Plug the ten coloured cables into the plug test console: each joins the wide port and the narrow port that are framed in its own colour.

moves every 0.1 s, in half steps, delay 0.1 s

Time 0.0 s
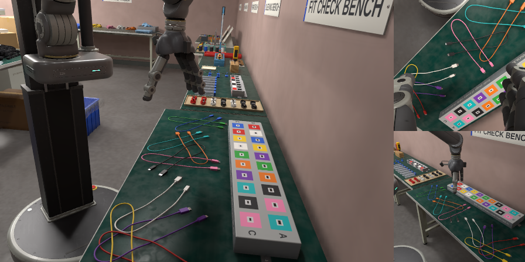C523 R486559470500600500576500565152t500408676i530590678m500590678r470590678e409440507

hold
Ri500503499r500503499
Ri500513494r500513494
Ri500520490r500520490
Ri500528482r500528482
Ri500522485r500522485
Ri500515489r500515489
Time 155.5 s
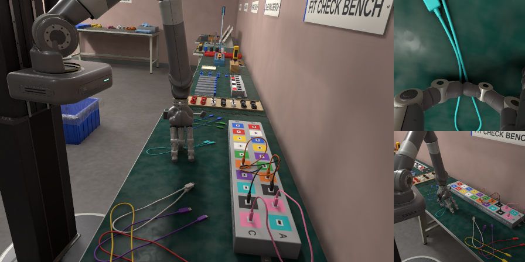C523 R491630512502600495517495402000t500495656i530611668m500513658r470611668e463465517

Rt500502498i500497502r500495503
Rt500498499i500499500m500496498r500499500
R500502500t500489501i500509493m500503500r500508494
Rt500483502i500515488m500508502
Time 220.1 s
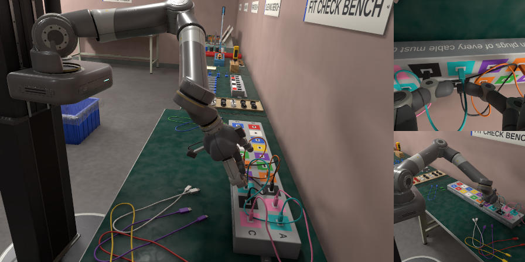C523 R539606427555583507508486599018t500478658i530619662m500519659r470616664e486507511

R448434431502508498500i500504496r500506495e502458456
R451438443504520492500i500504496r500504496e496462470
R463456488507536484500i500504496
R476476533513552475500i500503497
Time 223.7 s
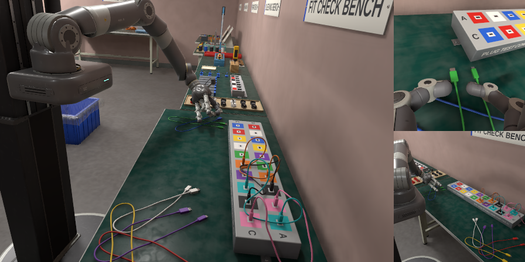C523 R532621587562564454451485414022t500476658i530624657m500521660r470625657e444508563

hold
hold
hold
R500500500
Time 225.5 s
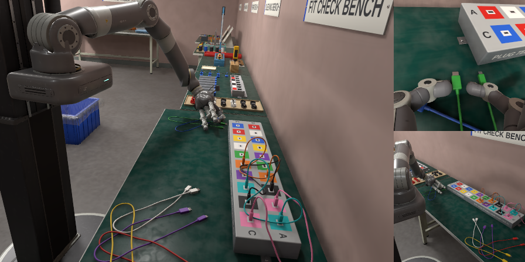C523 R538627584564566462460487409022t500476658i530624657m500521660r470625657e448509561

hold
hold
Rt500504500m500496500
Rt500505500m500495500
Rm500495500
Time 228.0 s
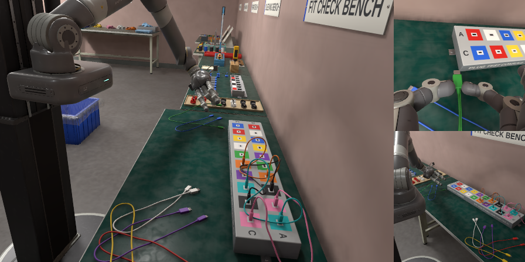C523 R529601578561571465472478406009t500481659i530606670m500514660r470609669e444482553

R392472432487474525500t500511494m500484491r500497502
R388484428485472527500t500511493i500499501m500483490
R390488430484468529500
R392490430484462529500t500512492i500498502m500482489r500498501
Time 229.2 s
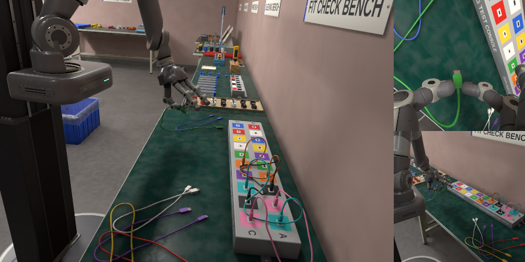C523 R494593524538591485575460447009t500481659i530602673m500514660r470602673e436441508

R539500372490462509500i500497501
R529500374492464506500t500517489i500496502m500475484r500497501
R520500377492468504500
R510498391492474502500i500497502m500475483r500497501
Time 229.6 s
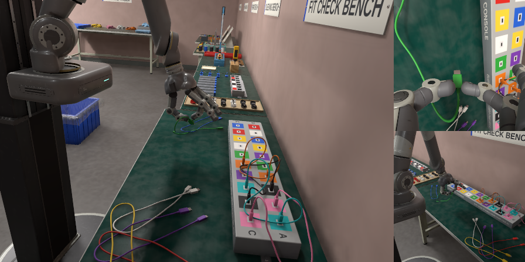C523 R502594493535593491590463477009t500481659i530598675m500513660r470599674e439439490

R505498412494480500500i500497501r500496502
R504500424496484500500
R502500428496484500500
R498500430496484500500
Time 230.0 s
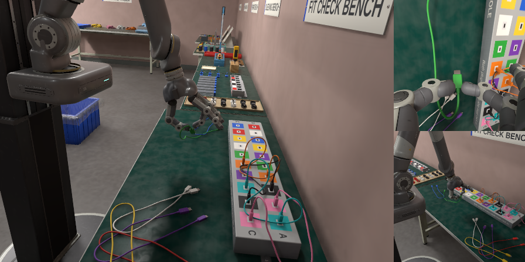C523 R503594474536593493593463492009t500481659i530595676m500513660r470595676e439438477

R494500432496484500500
R493500434496486500500
R493500436496486500500
R491500436496484498500
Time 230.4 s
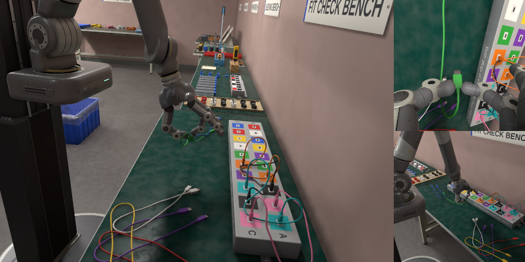C523 R501594461536593494593464502009t500481659i530595676m500513660r470595676e438439467

R487500435496484498500
R482500433496486500500
R482500433496484500500
R480500433494482498500
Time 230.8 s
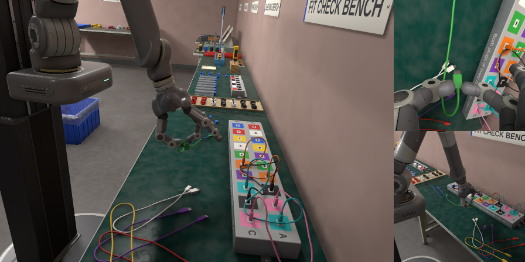C523 R498594447537593496592464515009t500481659i530595676m500513660r470595676e433439454

R478500431494482496500
R478500431496482498500
R476498431494480498500
R477496435492474496500
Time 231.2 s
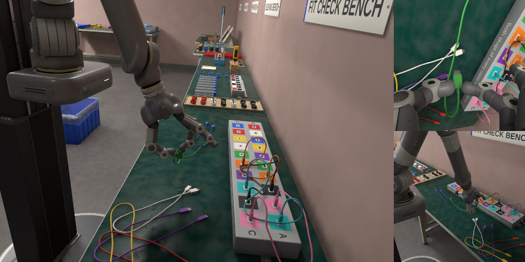C523 R494594431539592498588463530009t500481659i530595676m500513660r470595676e424441440

R477496437490472495500
R481494441490470493500
R509484479485458491500t500518487m500475484
R543472522479448487500
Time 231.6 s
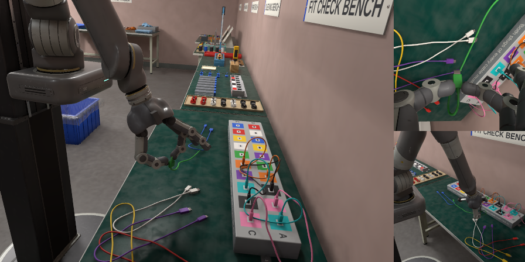C523 R491591419545589501573463558009t500481659i530595676m500513660r470595676e409445427

R567468563477450485500
R581466584479456483500
R585466592479460483500
R587468592479462483500
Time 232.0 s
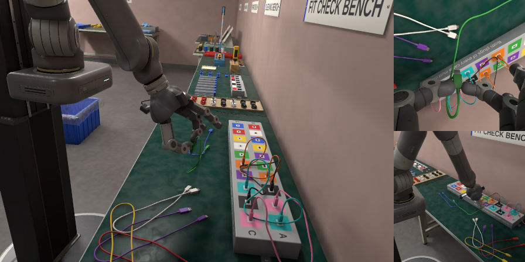C523 R505585433553585504546467583009t500481659i530595676m500513660r470595676e413444429

R589468585481466483500t500517488i500499501m500477485r500499500
R590470579481468483500t500514491i500496502m500482490r500496501e556498541
R596484569481470483500t500511493i500495502m500486493e565512527
R601502559481474483500t500512491i500498501m500484491r500499501e577528512
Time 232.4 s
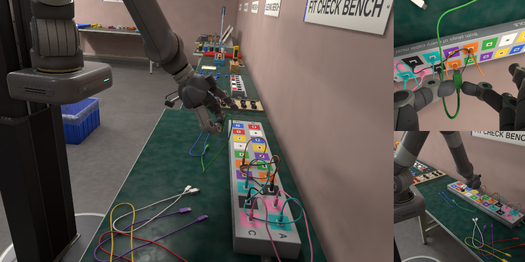C523 R526578452562578506518478596009t500481659i530593677m500513661r470592677e426442440

R601532547483478487500t500514491i500501499m500481489r500501500e592548501
R596566533487484489500t500515489m500478486r500502499
R589592521492490492500t500517489i500502499m500476484
R579604512t500517488m500475483
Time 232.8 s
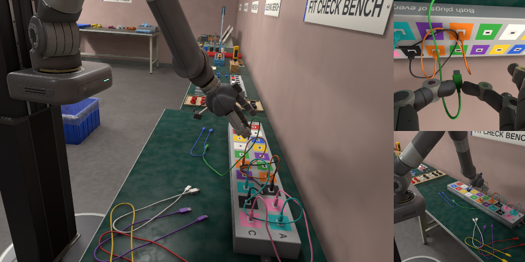C523 R548588462568573508502488599009t500482659i530592677m500514661r470593677e446452441

R564596507500500498500r500501500
R548578503t500518489i500501500m500472481r500501500
R528550499
R510522499
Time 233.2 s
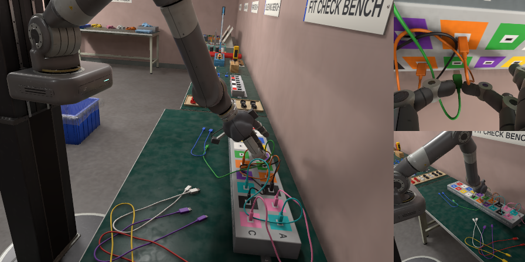C523 R562608464569572508500489599008t500481659i530595676m500513661r470594677e467473440

Rt500517490i500499500m500475484
Rt500514492i500497501m500480488r500497501
Rt500511494i500496502m500485492r500496501
R500500498i500499501r500498501
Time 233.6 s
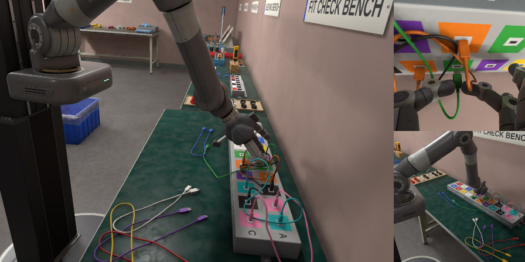C523 R562608463569572508501489599008t500481660i530593677m500513661r470593677e467473440

Ri500501500r500501500
R500500498i500502499
R502500498
hold
Ri500501499r500501499
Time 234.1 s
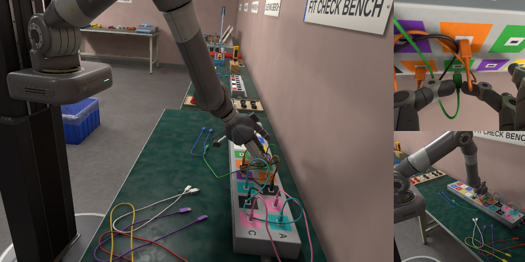C523 R563608463569572508501489599008t500481660i530593677m500513661r470593677e467473440

hold
hold
R502504504498498506500
R502506506498498508500
R502506506498498506500
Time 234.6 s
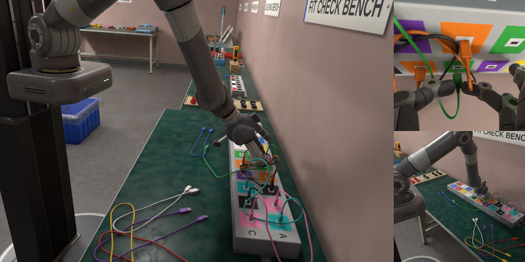C523 R563609464567574508500489599008t500481660i530594676m500513661r470594676e468473441

R502506500
R500506500500500500500
R500506500
R500506500
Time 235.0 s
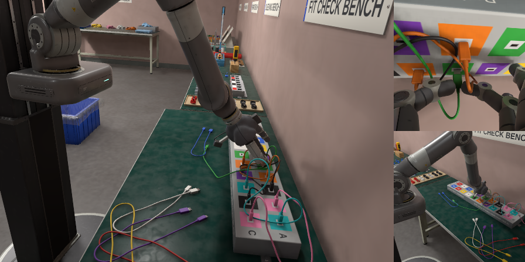C523 R563610464565575508500489599008t500481660i530594676m500513661r470594676e469474443

R500506500
hold
Rt500512493m500483490
Rt500514492m500480488
Rt500515491m500478486
R500504500t500519487i500501500m500472480r500501500
R500508500t500524483m500466473
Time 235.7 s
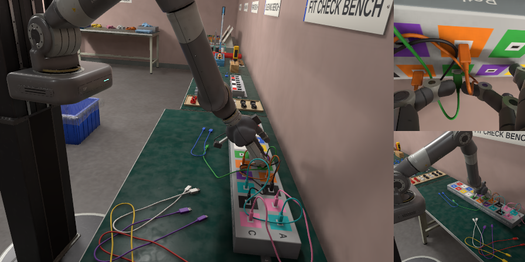C523 R563611464565575508500490599008t500482660i530594676m500513661r470594676e469474443

R500512500m500465473
R498518500504496498500
R498524502508492498500m500465472
R500526502510492499500
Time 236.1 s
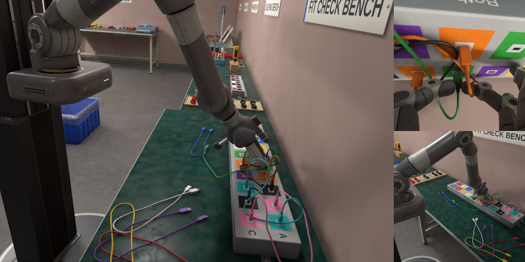C523 R563612464566574509499489599008t500482660i530595676m500513661r470595676e469476440

R500526504510492499500
R500528504
R500530506504498502500
R498530506
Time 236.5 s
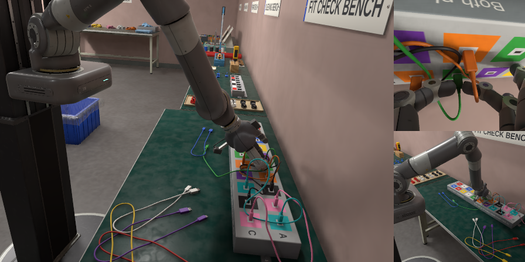C523 R563613463567572516493484598009t500482658i530595676m500515661r470595676e466481430

R498528506e503522486
R498516506e499512488
R498508506e498502496
R498506506e500502500
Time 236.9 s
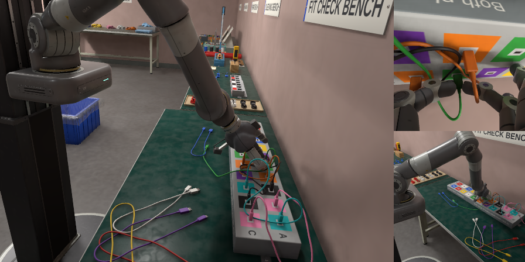C523 R563613464567572517493484598009t500482658i530595676m500514662r470595676e466482429

R498506504502500502500e502504498
Re502504498
hold
Rm500464472
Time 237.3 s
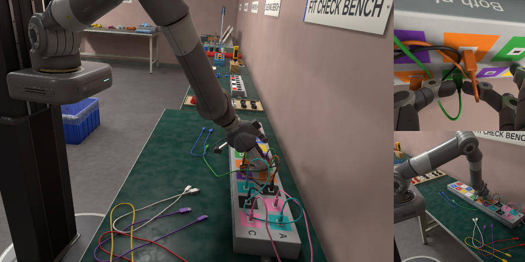C523 R563613464566573517493483598008t500483658i530595676m500514662r470595676e465481429

R500504502t500516490i500508496m500474481r500508496
R500502500t500503497i500517491m500493493r500517491
Rt500494499i500527483m500506498r500522487
R496496498t500493499i500522484m500508498r500518488
R480478493t500492500i500512491m500509499r500512490
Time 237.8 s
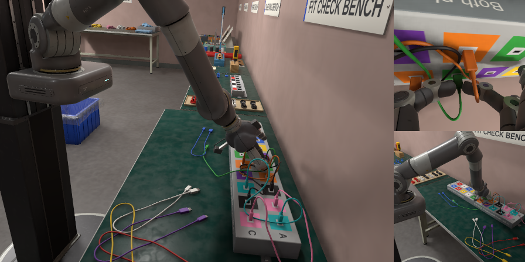C523 R563613464566573517493483598009t500482658i530611668m500515660r470610669e465481429

R463460488t500496500i500505496m500507500r500509492
R449438485i500505496m500504500
R437424489t500501501i500503497m500502500
R428418506t500501501
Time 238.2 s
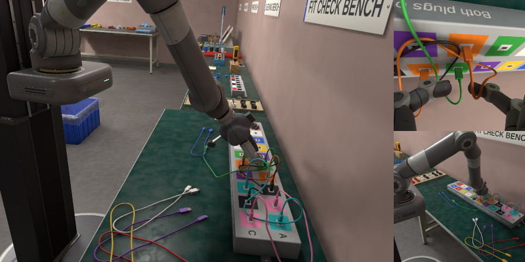C523 R556604461566573517493483598026t500475657i530623659m500525660r470623658e458473427

R425422528498502502500m500499500
R433440554492506502500m500498500
R444460575490508505500m500497500e488424617
R456478584488510505500e502448612
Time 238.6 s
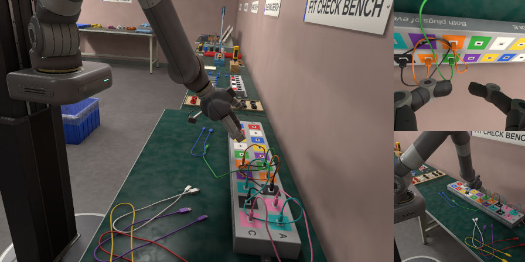C523 R540588467566574514496485599025t500476658i530625657m500524660r470624657e445453438

R466492580488510503500m500498500e511470596
R472500578488510505500e514484581
R476508579488510505500e522496567
R478514581488510505500e530504569
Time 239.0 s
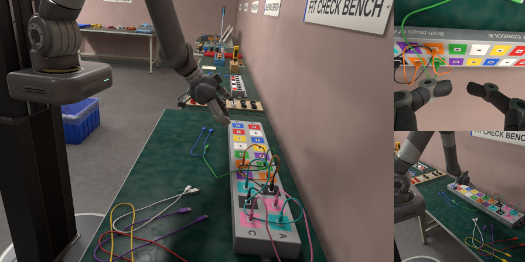C523 R531585484565576503504493600022t500476658i530625657m500522660r470624657e446445459

R480518581488510505500e532508576
R480522585488510505500
R481526589488512503500
R481536595486514505500
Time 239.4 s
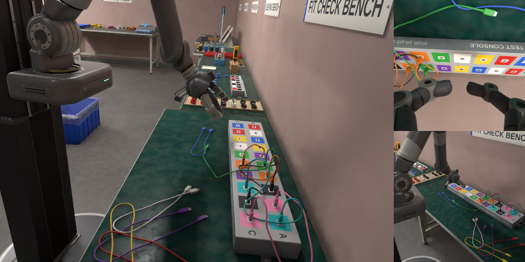C523 R526590505562578490512504599022t500476658i530625657m500522660r470624657e456449480

R483546603484514505500e551552597
R483554601484514505500e553566595
R483560589486514505500
R486560567488510503500
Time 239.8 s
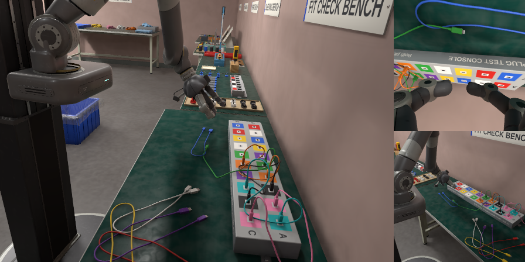C523 R523599524558578476521514597022t500476658i530625657m500522660r470624657e464458497

R490554541494506502500
R497538518
R500516506500500500500
hold
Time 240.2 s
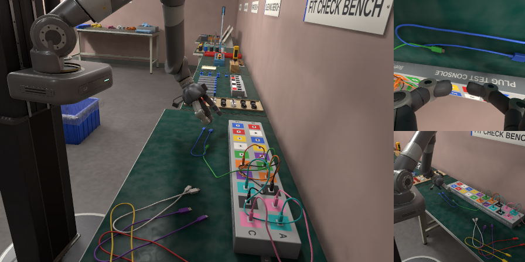C523 R521610534555577468526520594022t500476658i530625657m500522660r470625657e470471510

R498498500
hold
R500504500
R500514500502500500500
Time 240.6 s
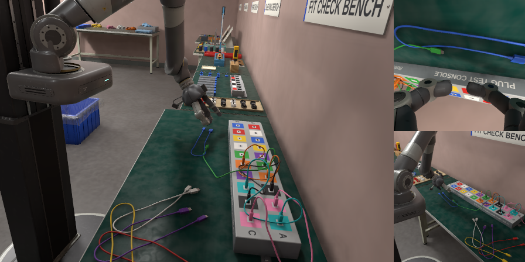C523 R521611534555577468526520594022t500476658i530625657m500522660r470625657e471471510

R500524500
R500532498
R500532498
R500526498
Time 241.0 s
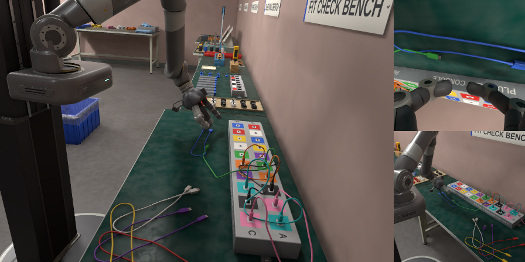C523 R521616535555577469526520594022t500476658i530625657m500522660r470625657e472474512

R496516498
R486506497
R474500493
R465500490500498500500e496494500
